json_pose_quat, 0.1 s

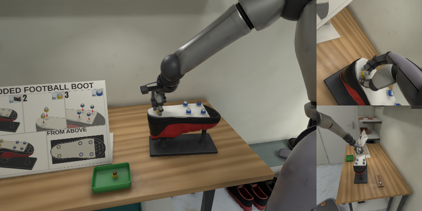R 526 -106 183, -1 0 -100, 90 -43 -1, 22, tips 12 22 104, 20 56 105, 5 57 106, -9 34 55. Base. Camera 101 304 510, 64 -61 -47, -70 -72 0
{"arm": {"position": [0.526, -0.106, 0.183], "rotation": [0.001, -0.846, -0.533, 0.004], "gripper": 0.022, "thumb": [0.012, 0.022, 0.104], "index": [0.020, 0.056, 0.105], "middle": [0.005, 0.057, 0.106], "ring": [-0.009, 0.034, 0.055]}, "base": [0.000, 0.000, 0.000]}

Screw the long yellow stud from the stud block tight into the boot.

{"arm": {"position": [0.525, -0.106, 0.183], "rotation": [0.003, -0.665, -0.747, -0.001], "middle": [0.005, 0.056, 0.105]}}
